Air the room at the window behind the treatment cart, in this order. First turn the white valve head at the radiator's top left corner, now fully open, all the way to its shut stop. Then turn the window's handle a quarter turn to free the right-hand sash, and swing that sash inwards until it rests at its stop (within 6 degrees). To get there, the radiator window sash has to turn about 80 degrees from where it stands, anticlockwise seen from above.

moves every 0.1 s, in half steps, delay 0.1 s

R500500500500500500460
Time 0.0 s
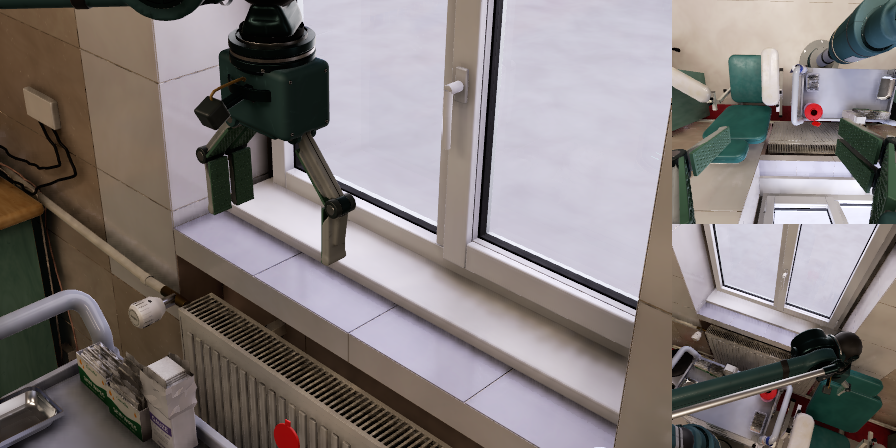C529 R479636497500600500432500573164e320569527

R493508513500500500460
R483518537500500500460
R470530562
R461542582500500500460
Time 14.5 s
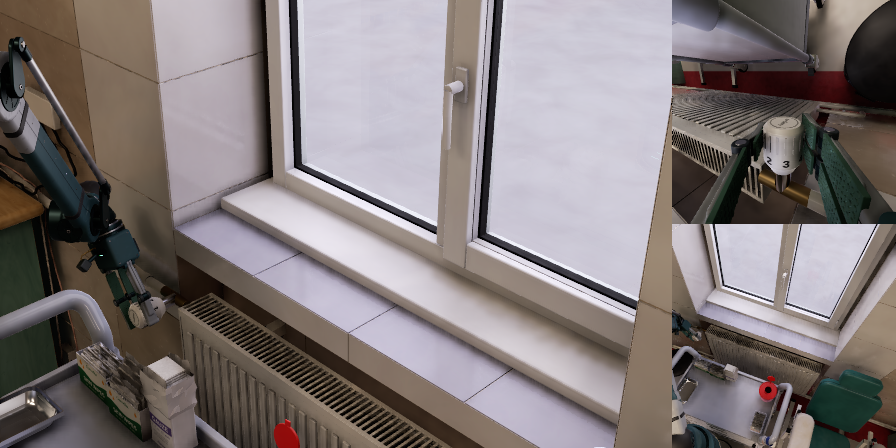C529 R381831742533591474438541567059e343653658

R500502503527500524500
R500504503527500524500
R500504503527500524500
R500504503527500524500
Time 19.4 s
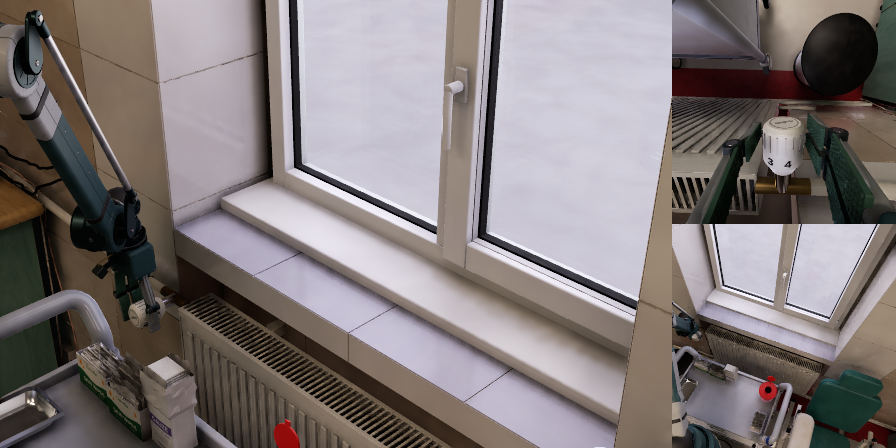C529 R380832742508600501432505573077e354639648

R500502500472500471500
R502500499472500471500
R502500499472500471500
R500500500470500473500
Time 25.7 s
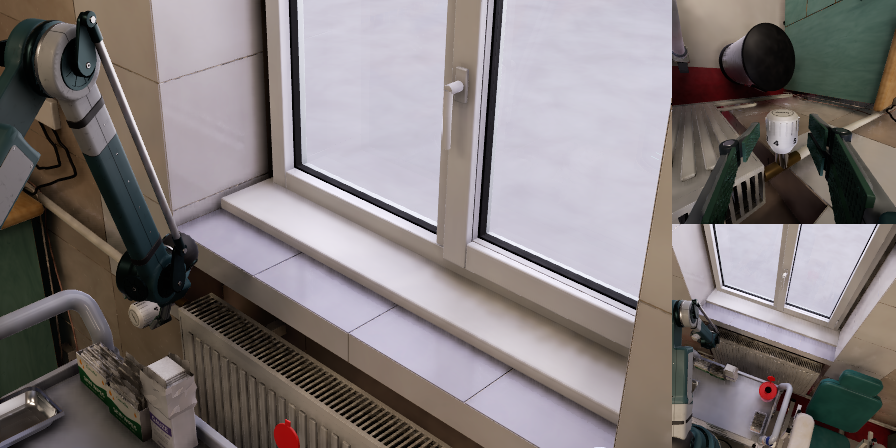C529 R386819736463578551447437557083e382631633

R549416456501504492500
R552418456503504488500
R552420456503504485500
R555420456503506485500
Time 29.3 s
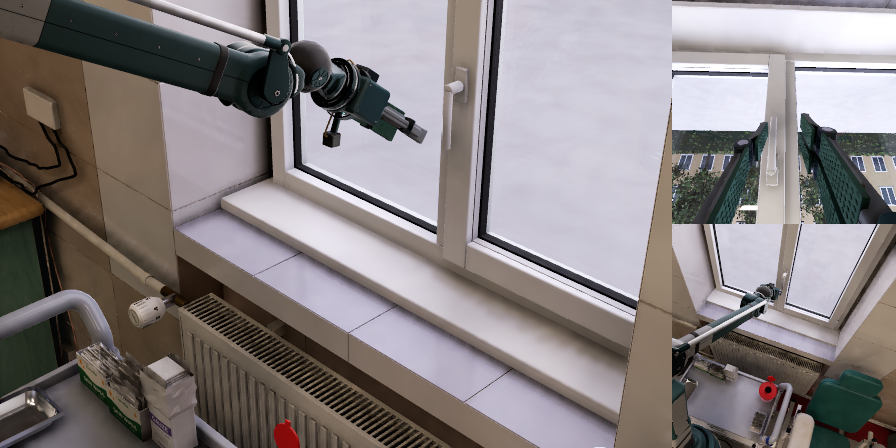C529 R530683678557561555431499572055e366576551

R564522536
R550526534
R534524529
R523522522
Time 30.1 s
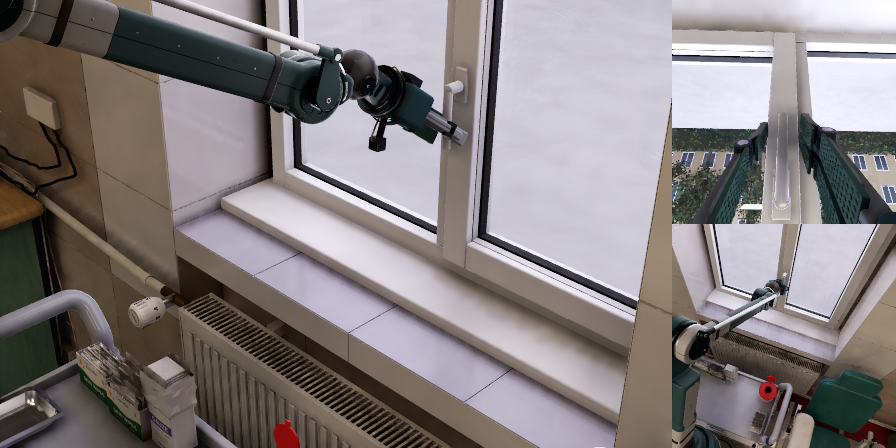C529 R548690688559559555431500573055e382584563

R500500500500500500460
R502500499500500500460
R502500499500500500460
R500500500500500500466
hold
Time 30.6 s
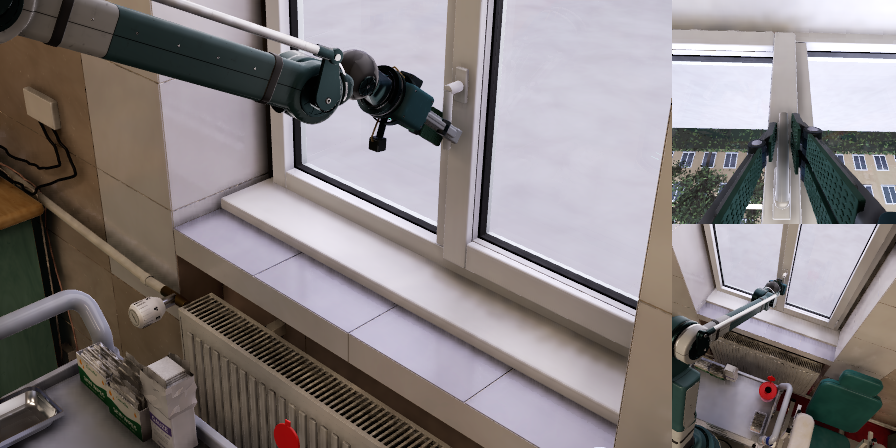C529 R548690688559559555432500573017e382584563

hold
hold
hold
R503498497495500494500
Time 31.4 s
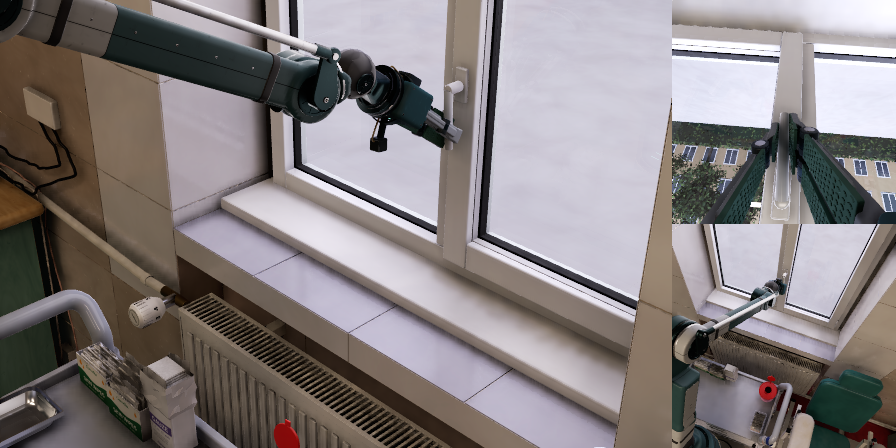C529 R549690687562559551432509573016e382584563

R522490477465500466500
R522486477465500466500
R521484478465500466500
R519482479467500468500
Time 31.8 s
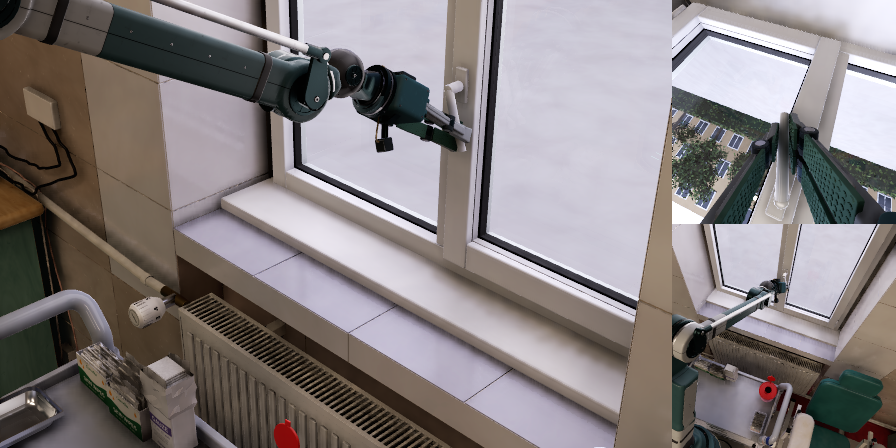C529 R553689683574555539436538567016e380584565

R521480481467500468500
R519478482465500466500
R517476483467500468500
R516474485467500468500
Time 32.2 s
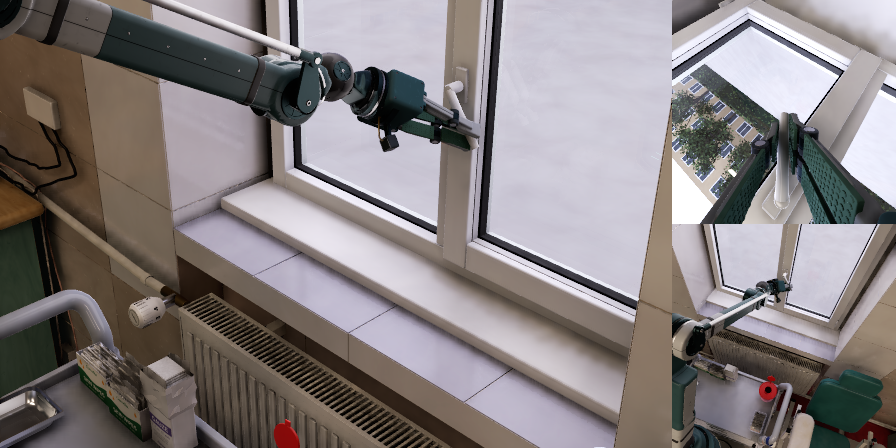C529 R557686679584546528447563556016e380585567

R514472486467500468500
R513470487465500466500
R511470488467500468500
R511468491467500468500
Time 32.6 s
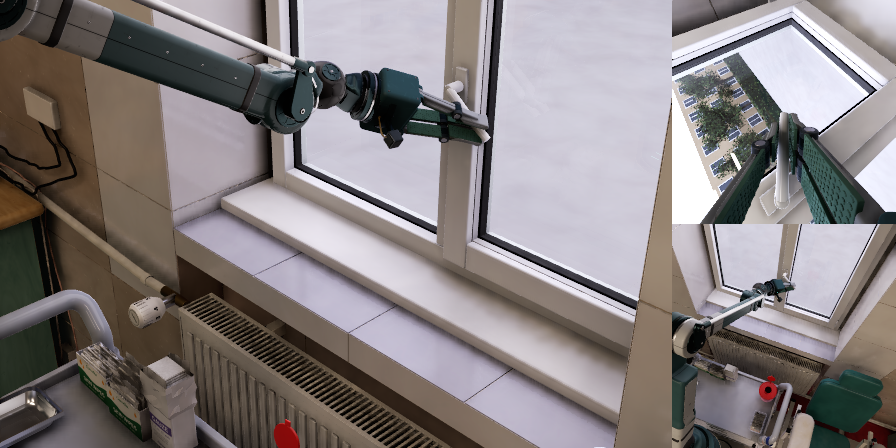C529 R560681676592533520462583541016e381586569

R509468492467500468500
R506466495467500468500
R505466496467500468500
R503468497468500469500
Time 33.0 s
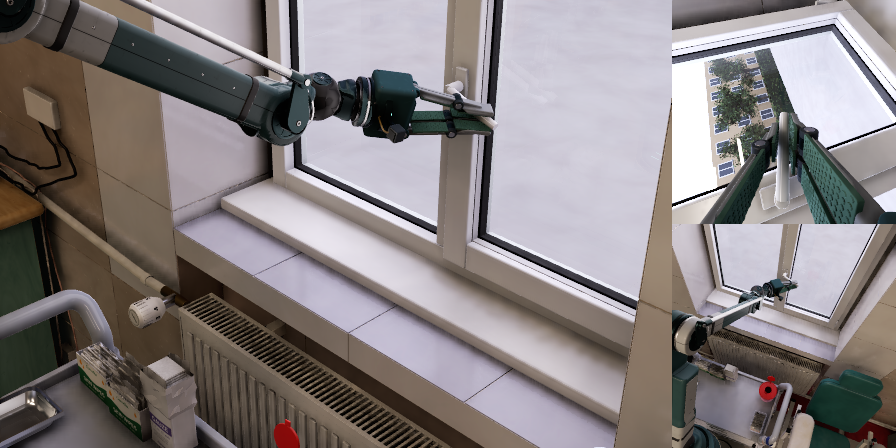C529 R561676674597517514480596521016e382587572

R502470499470500473500
R501474502476500476500
R500474503479500481500
hold
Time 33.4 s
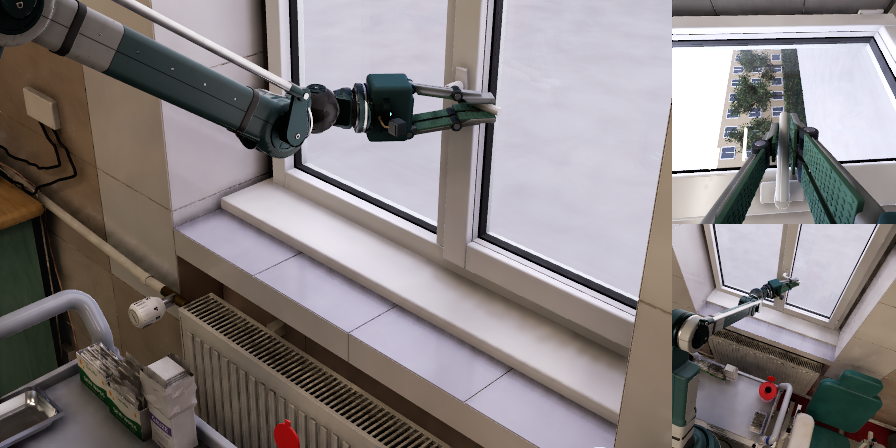C529 R562671673599503512497600503016e384589574

R498488504494500492500
hold
hold
R491492495499496498500
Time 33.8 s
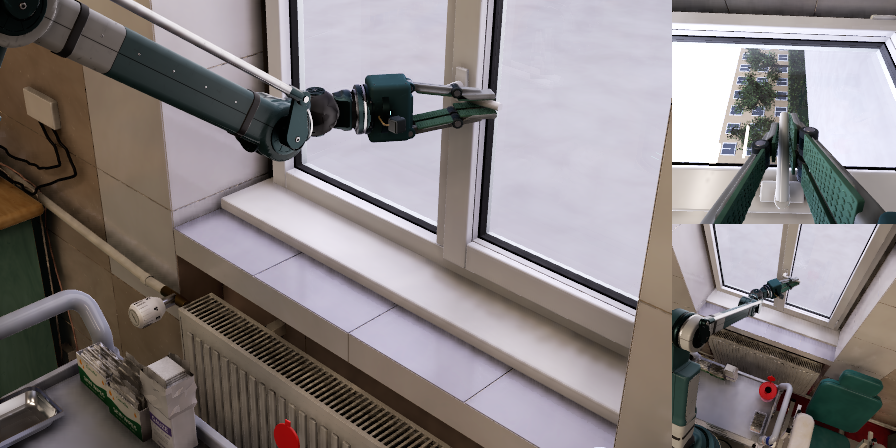C529 R562670673599500512500600499016e385589575

R483494485502492499500
R472496468502488499500
R464496455502486499500
R453496435502482499500
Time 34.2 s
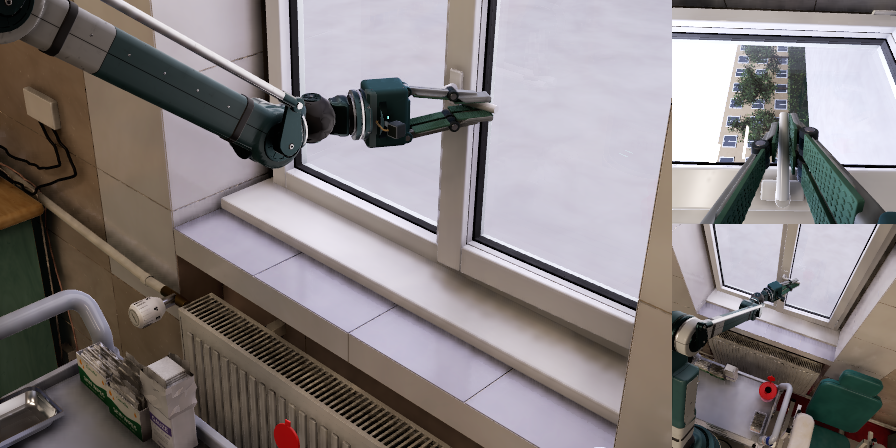C529 R559670669598501520499600500016e382586570

R447496422502480499500
R447496412502480499500
R453496409502482499500
R460496412500484500500
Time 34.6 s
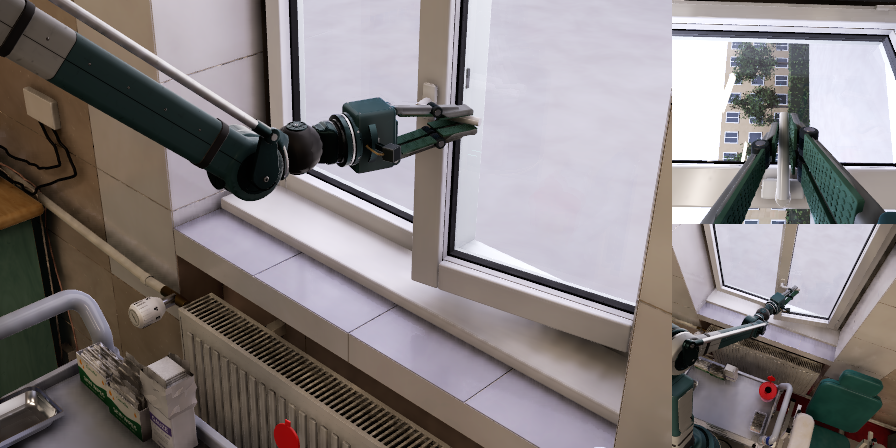C529 R548670652591500541500600500016e373579555

R466496409500484500500
R470496408500484500500
R474496403497482500500
R481496405500484497500
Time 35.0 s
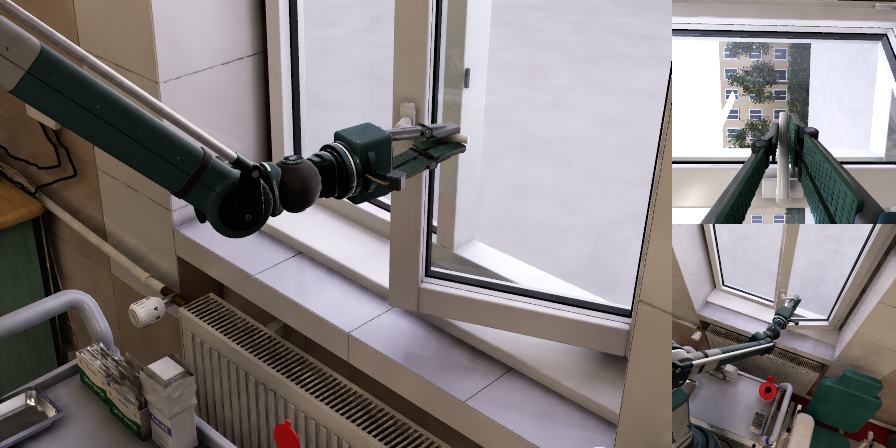C529 R541670632580501559499600500016e366575542

R486496406500484497500
R493496408502484499500
R497496407502484499500
R503496408502486499500
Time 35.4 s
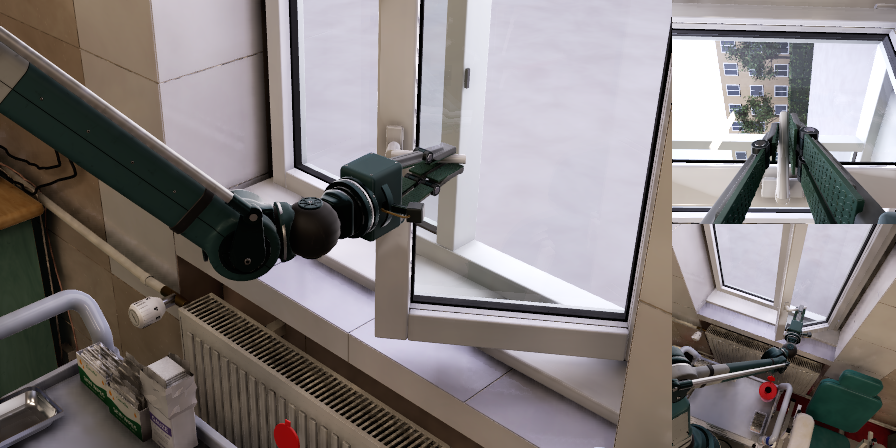C529 R538670611566501575499600500016e366574533

R507496407500484500500
R513496408500484500500
R519496408502484499500
R523496410502484499500
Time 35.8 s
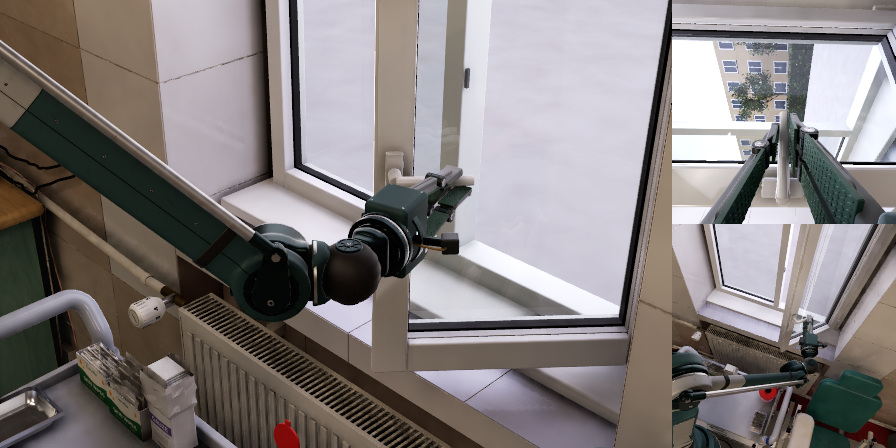C529 R539670590550501587499600499016e374576526

R528496411502482499500
R534496411502482499500
R538496413502482499500
R545496415502482499500
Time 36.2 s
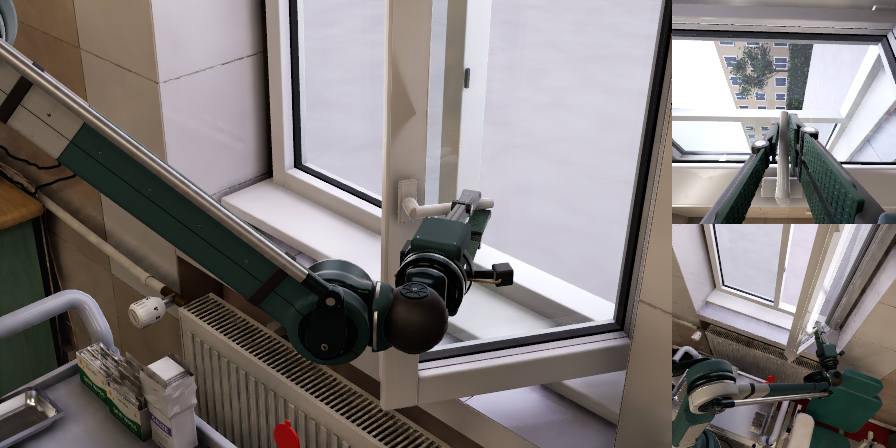C529 R545670570531501595500600499016e389582518

R547496418502484499500
R548496428503486500500
R545496441503488500500
R539496453503490500500
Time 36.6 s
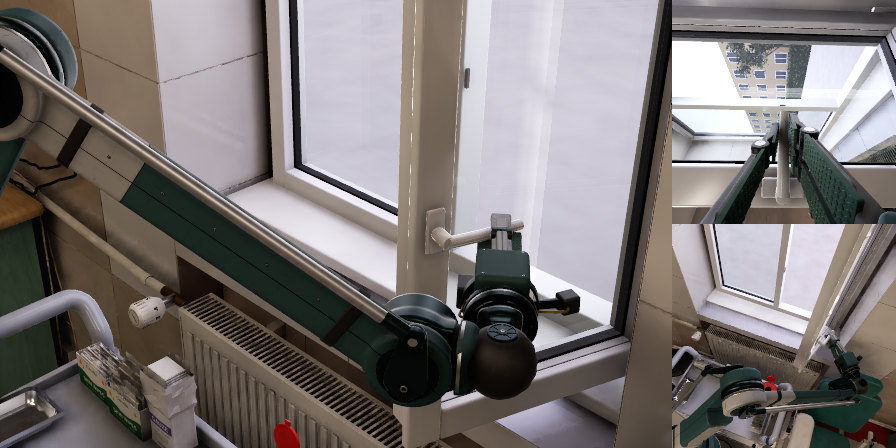C529 R554670552513501599500600499016e406592509

R534496463502494499500
R528496475502496499500
R522496482502498499500
R517496489503500500500
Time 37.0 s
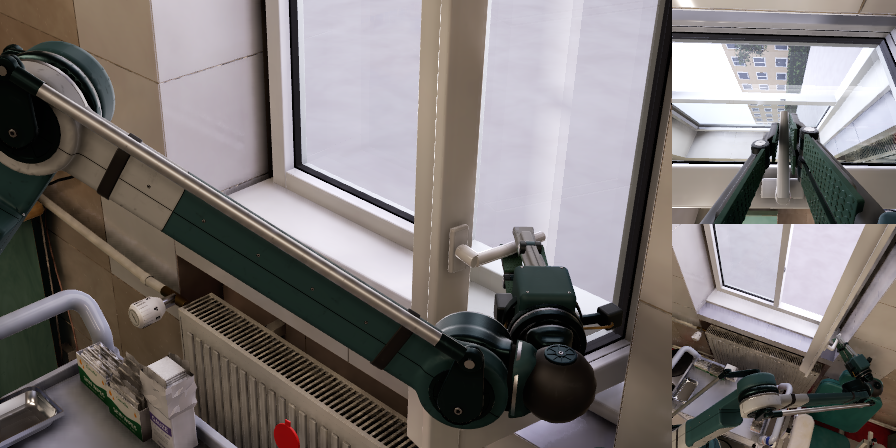C529 R560670544505501600500600499016e417600503

R513496494503500500500
hold
hold
R500496500500500500500
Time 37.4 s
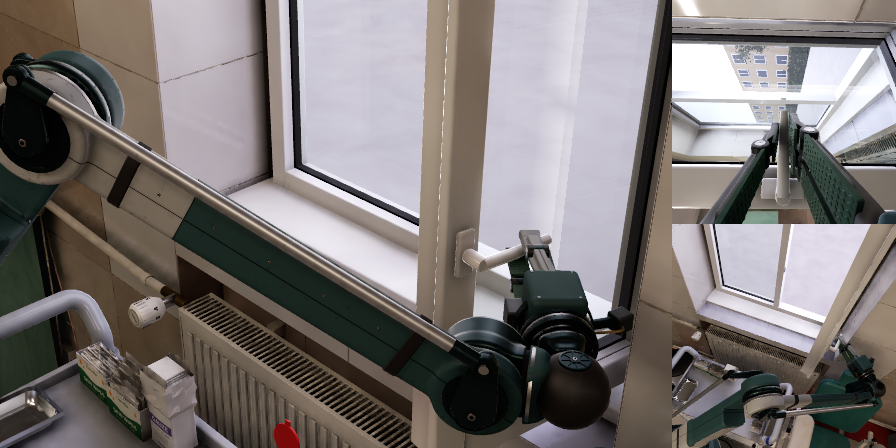C529 R561670542503501600500600499016e419602502

hold
hold
hold
R500500500500500500533
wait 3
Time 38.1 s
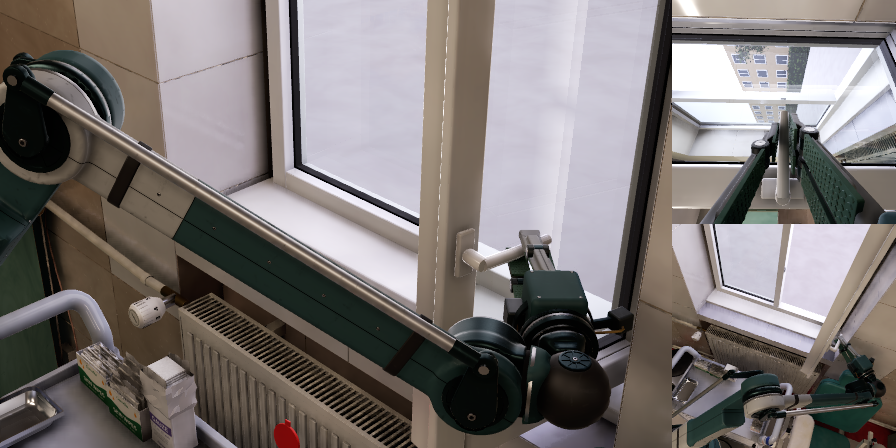C529 R561670542503501600500600499016e419602502

hold
hold
R503498500500500500540
R503498488502502499540
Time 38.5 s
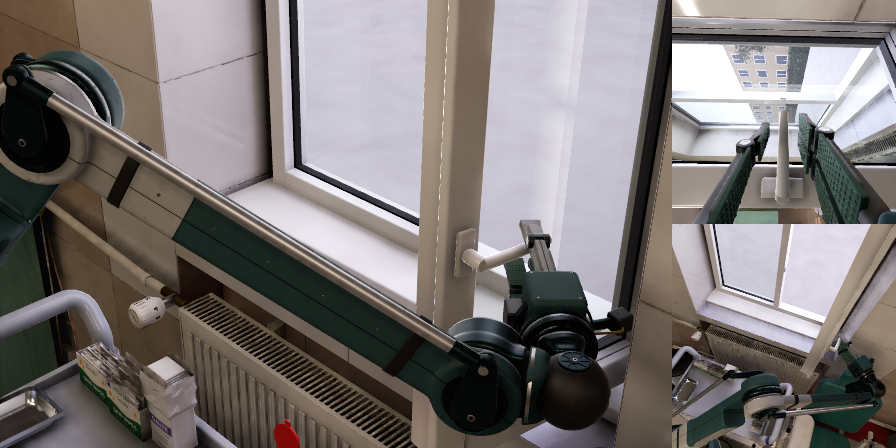C529 R561670542503501600500600499050e419602502

R503498469502502499537
R502498445
R501500428
R497500416
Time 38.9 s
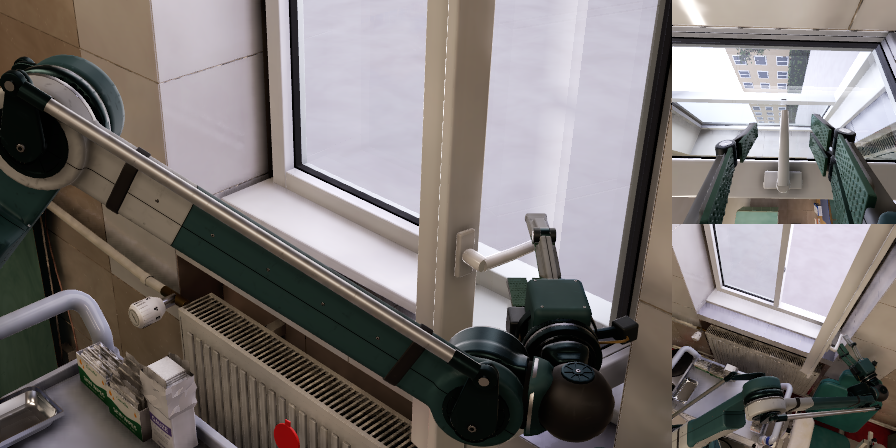C529 R562670535504500600500600500090e419603499

R496500418
R496500434
R499500454
R500500477
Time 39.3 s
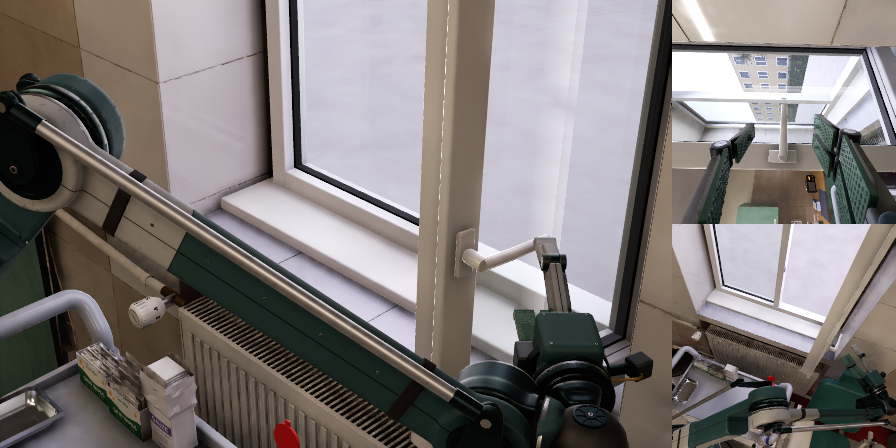C529 R561670518504500600500600500099e420606492

R499500493
hold
hold
hold
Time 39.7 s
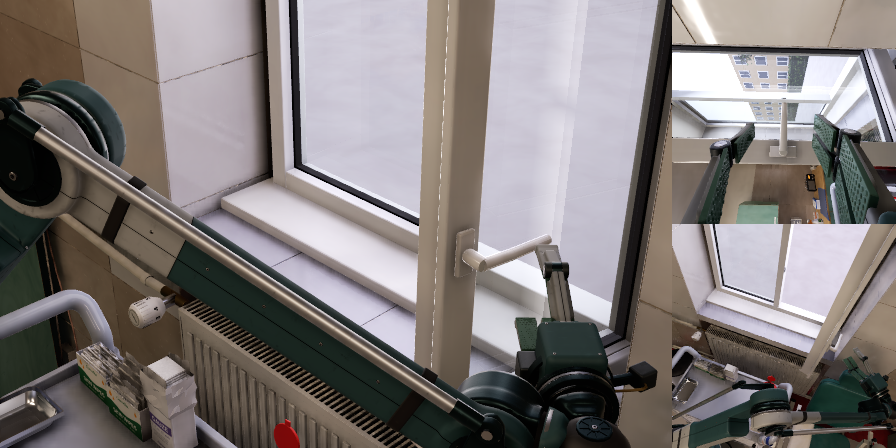C529 R561670515504500600500600500099e421606491

R500500500
hold
hold
hold
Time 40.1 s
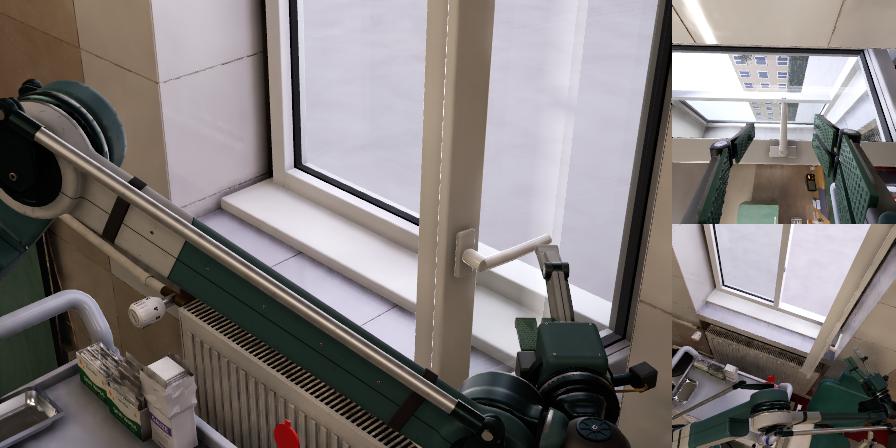C529 R561670515504500600500600500099e421606491

hold
hold
hold
hold
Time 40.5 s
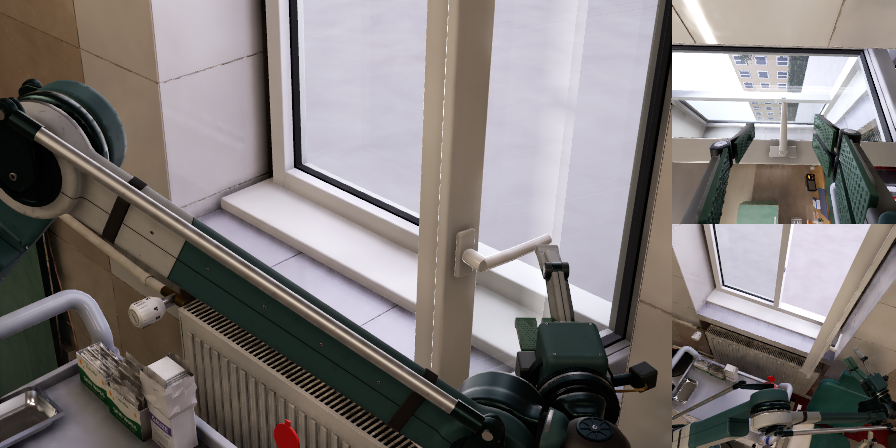C529 R561670515504500600500600500099e421606491

done
